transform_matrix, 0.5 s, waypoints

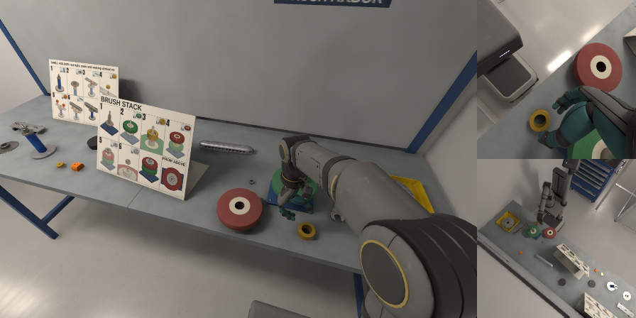R 388 101 104, -3 -69 -72, -5 73 -69, 44, tips 12 11 104, 18 68 105, 3 68 105. Base. Head 16 43. Camera 20 182 625, 71 20 -68, 27 -96 0
matrix: -0.998 -0.048 -0.030 0.388 -0.015 0.725 -0.688 0.101 0.055 -0.687 -0.725 0.104; gripper: 0.044; thumb: 0.012 0.011 0.104; index: 0.018 0.068 0.105; middle: 0.003 0.068 0.105
base: 0.000 0.000 0.000
head: 0.272 0.747

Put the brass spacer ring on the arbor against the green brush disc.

matrix: -0.828 0.375 -0.416 0.385 0.507 0.818 -0.272 0.075 0.239 -0.436 -0.868 0.099; gripper: 0.045; thumb: 0.012 0.011 0.105; middle: 0.003 0.068 0.106
head: 0.269 0.747
